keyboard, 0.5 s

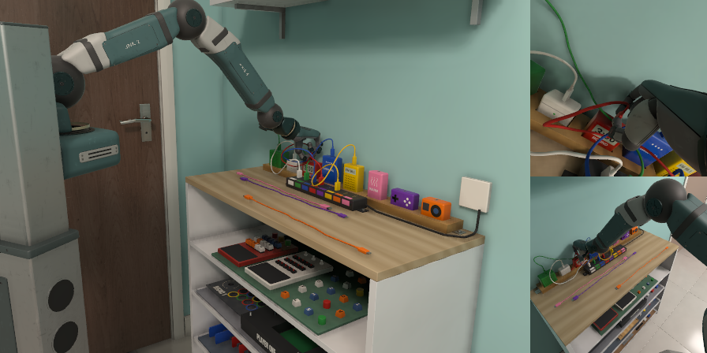R 153 294 1438, 25 93 27, 83 -35 44, 1, tips 16 35 107, 18 58 110, 7 45 62. Base. Camera 376, 0 24 97, 100 -1 0

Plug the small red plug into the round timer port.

> a2 r1 s1 k2 j3 x1
